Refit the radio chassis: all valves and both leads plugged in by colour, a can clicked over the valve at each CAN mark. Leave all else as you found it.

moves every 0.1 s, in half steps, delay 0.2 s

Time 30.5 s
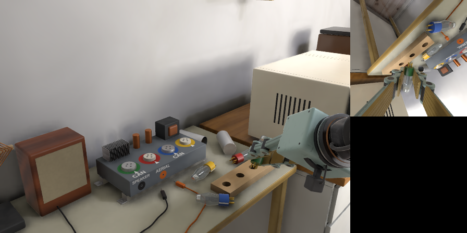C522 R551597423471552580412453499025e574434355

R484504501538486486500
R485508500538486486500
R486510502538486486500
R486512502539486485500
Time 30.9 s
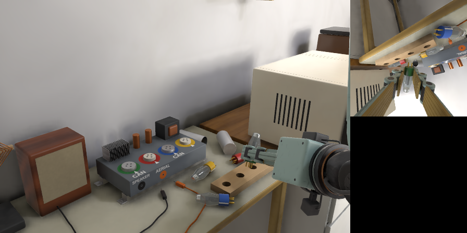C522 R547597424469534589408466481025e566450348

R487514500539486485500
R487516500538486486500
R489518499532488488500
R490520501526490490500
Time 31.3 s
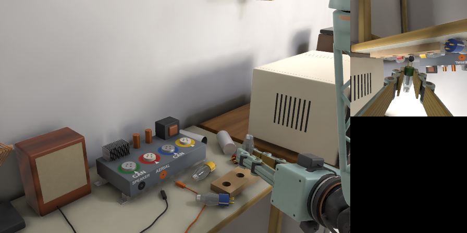C522 R544599424464515592407484466025e559469345

R494518500518492492500
R498514501511494496500
R500508500
hold
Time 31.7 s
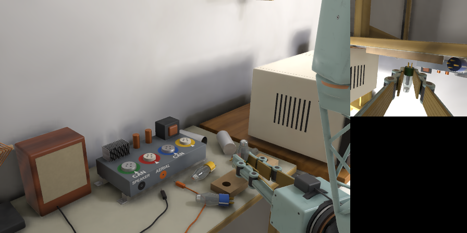C522 R542603424458501591409499458025e554486346

hold
R499504503497498499500
R499508504497496497500
R499514504
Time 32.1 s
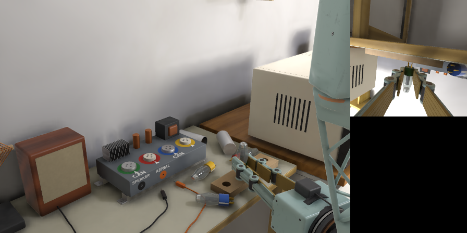C522 R542604424457499590410500457025e554489346

R501516502
R500518500
R500516500
R500510500500498500500
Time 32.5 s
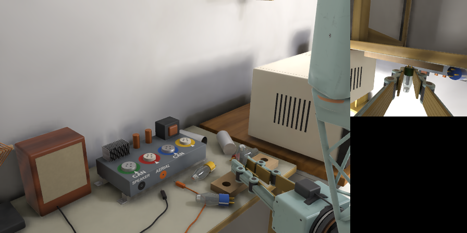C522 R542606425455501590410501455025e554490348

hold
hold
R500500500498502501515
R500500500500502500500
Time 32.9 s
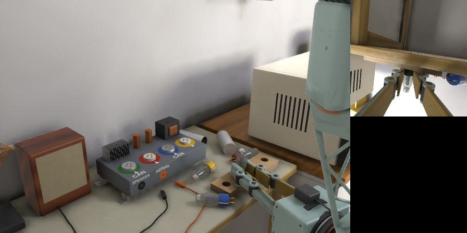C522 R542608425455500589411501455025e553493348

hold
hold
R500500500
hold
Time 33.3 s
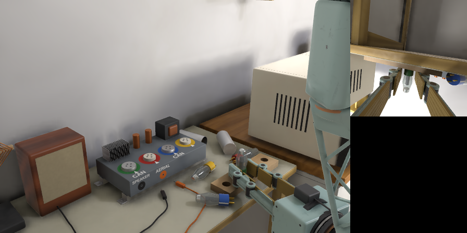C522 R542608425455501589411501455040e553493348

hold
R505498490
R510494480
R517488467499502498500
R520484462501506496500
R516478465503514491500
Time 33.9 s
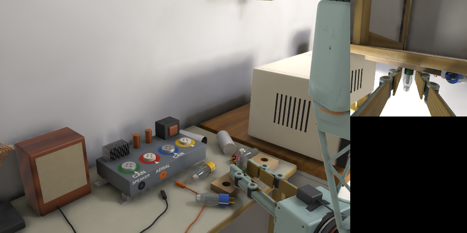C522 R543608423455501589411501455040e553492345

R512478479505522484500
R506476492506530479500
R501476497503532476503
R499476498500534475500
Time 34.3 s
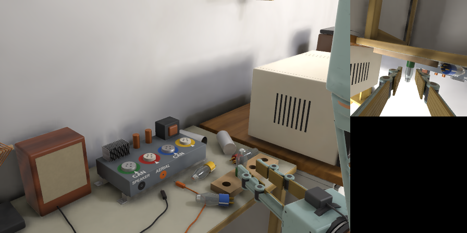C522 R547604416462502593408508462040e555487335

R502474499498532475500
R502476499496532474500
R503476501492532475500
R501476502490530476500
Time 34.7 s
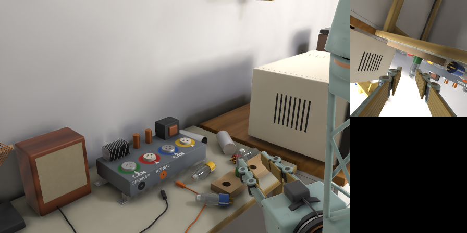C522 R547599416485505599404525484043e558477332

R501474502488530476500
R500474500485528478500
R500476500483528478500
R502476499481528479500
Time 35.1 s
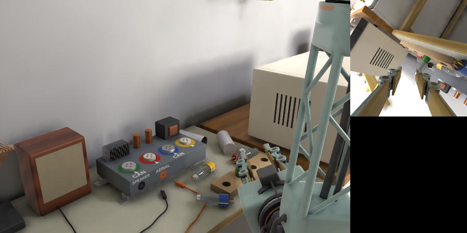C522 R547594416508512599409542503043e560467335

R501478502479526479500
R501474502476524483500
R502476499474524483500
R502476499470524486500
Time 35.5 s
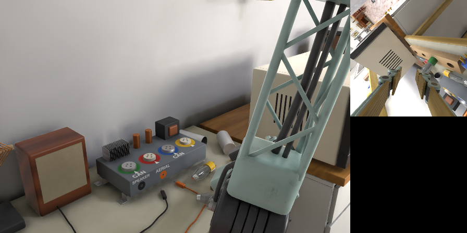C522 R547589416530522593418556513043e562459341

R502476499469522487500
R501474502467520489500
R501476502466518492500
R501478502465516494500
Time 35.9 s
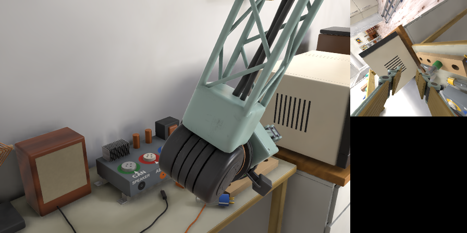C522 R548583415548536580427568513043e565450350

R501478504463516497500
R496484508462514499500
R493490513461512504500
R492496519461508508500
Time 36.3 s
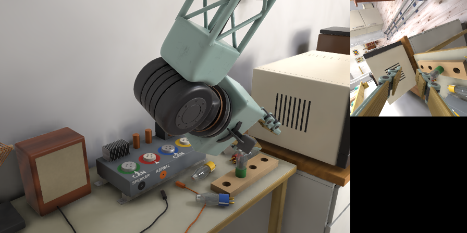C522 R548579416558552563432573503043e570441360

R490500522459506511500
R491502524460504513500
R490502522463504516500
R490500522464502520500
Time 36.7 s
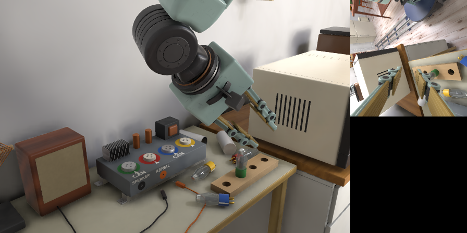C522 R546577419559569543428569487043e576432373

R488500523466498524500
R488500523467496527500
R488500523470496531500
R490502520473494534500
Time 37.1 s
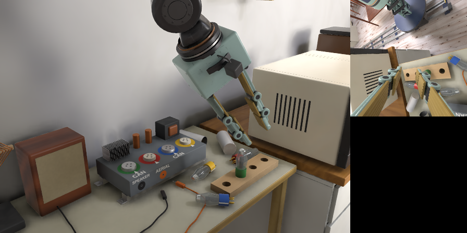C522 R544578423549584523421554472043e584424386

R491506518477492534500
R493510513480490536500
R495516506482490537500
R501522502488492535500
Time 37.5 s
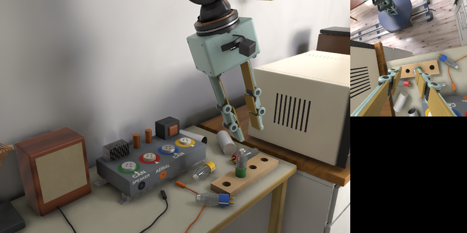C522 R541579427529595508413530460043e595413395

R500524500493492532500
R500522500497494522500
R501516502498498513500
hold
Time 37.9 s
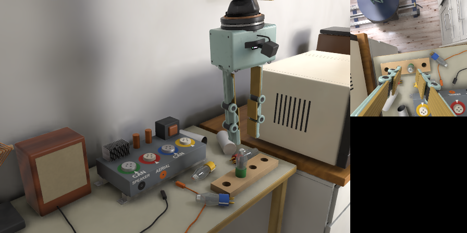C522 R541583428506600501412506452043e603406400

hold
hold
hold
hold
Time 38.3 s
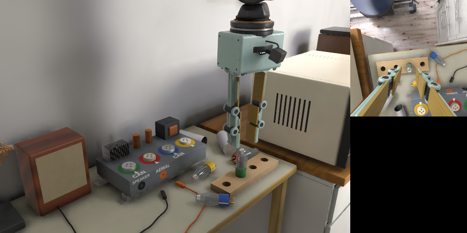C522 R541585429500600500413500451043e605405402

R499502498
R499502496
hold
hold
hold
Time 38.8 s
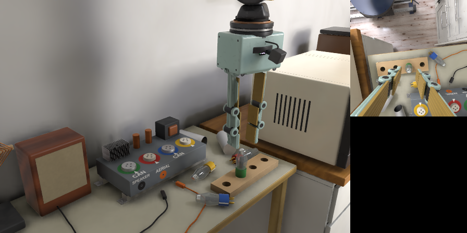C522 R540585428500600500413500451043e605405402

R500516500
R502536499
R502560499
R502570499
R500572500
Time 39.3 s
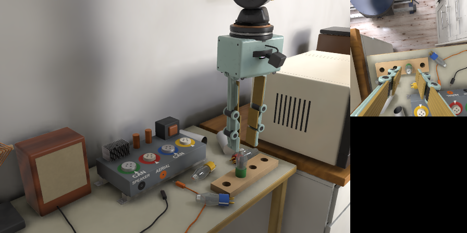C522 R541588428500600500413500451043e603407402

R500564500
R499544498
R499526498
R500510500
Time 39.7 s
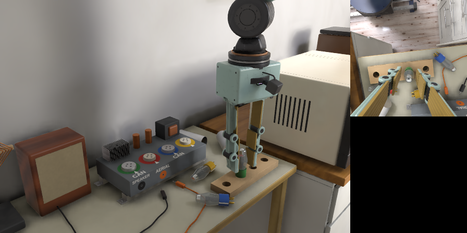C522 R541603428501600500413500451043e595416405

hold
hold
R500500500500500500475
hold
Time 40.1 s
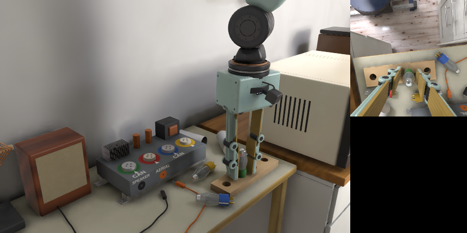C522 R541606428500600500413500451043e594419406

hold
hold
hold
hold
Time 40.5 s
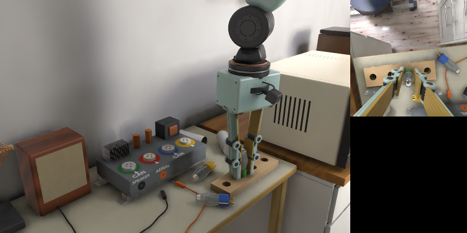C522 R541606428500600500413500451026e594419406

hold
hold
R500488500
R497476499
R491458499500502500500
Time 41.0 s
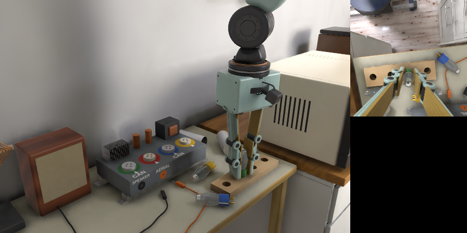C522 R541606428500600500413500451025e594419406

R477452499500504500500
R452454494499512498500
R424466491499518498500
R402476489500522500500
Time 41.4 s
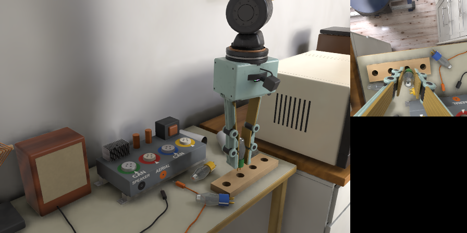C522 R538598428500600500412500453025e597414404

R391482486501524502500
R384486486501526504500
R384486486501528504500
R384488486499528504500
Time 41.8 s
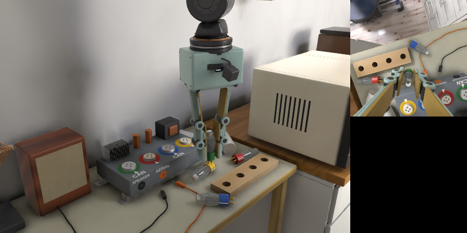C522 R517592425502600500405502469025e591419400

R386486486500526506500
R384486486500526506500
R386486486502526506500
R398494488501524504500
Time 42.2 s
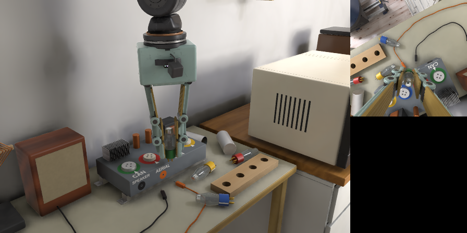C522 R494589423502600500401502488025e582430397

R417502491501520504500
R446508494500512506500
R470510497500512506500
R489508499501534504500
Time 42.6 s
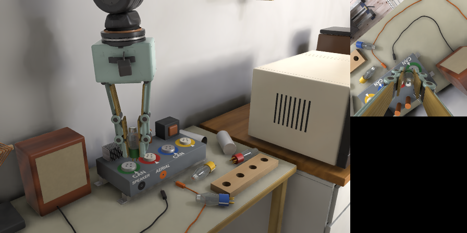C522 R474588421502600500400502504025e573445394

R498502501501562502500
R501500502501578502500
R501500502501582502500
R500500500500584500500
